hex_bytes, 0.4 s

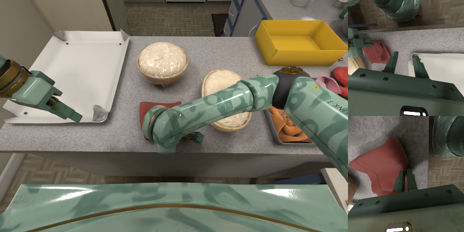R -24 477 194, -2 96 28, 3 28 -96, 8. L -269 328 190, 26 97 0, -92 25 32, 40. Base. Head 0 60. Camera 499, 0 87 50, 100 0 0

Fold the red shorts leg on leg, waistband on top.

7FE7DC7BC80A8007FEEE7800800800800800800A3F800800800800800
